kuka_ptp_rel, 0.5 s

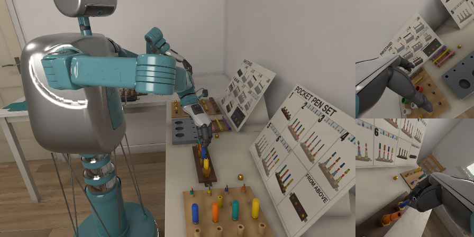R joints 99 31 -110 110 -116 108 -29, 472 -223 94, 2 -7 -100, 33 -94 7, 1, tips 16 38 124, 24 53 124, 6 56 126. L joints 51 48 -23 144 52 -115 56, 409 238 225, 0 0 -100, -100 0 0, 96, tips 15 12 123, 21 -106 124, 4 -106 125. Torso joints 287. Base. Camera 388 -909 492, 0 92 -40, 100 -3 -7

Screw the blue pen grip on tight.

R: PTP_REL {A1 3.40, A2 -10.19, A3 -6.97, A4 -31.67, A5 37.91, A6 -0.56, A7 31.64}
R: GRIP(0.0)
L: PTP_REL {A1 0.21, A2 -0.03, A3 0.14, A4 0.02, A5 0.22, A6 -0.18, A7 0.02}
SET_torso({t1 -1.1})
